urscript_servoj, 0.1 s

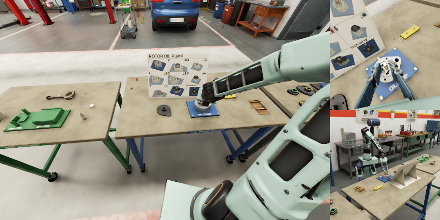R joints 39 26 53 128 70 -28 111, 578 25 96, 67 -7 -74, -11 -99 0, 28. Torso joints 316. Base. Head 12 48. Camera -3 151 600, 66 14 -74, 21 -98 0
servoj([0.6738, 0.4540, 0.9170, 2.2423, 1.2169, -0.4934, 1.9435])
rq_move(203)
set_torso([0.316])
set_base([0.000, 0.000, 0.0000])
set_head([0.2083, 0.8372])

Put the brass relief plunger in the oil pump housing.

servoj([0.6721, 0.3773, 0.9643, 2.2483, 1.3617, -0.4760, 1.8619])
rq_move(196)
set_head([0.2055, 0.8359])
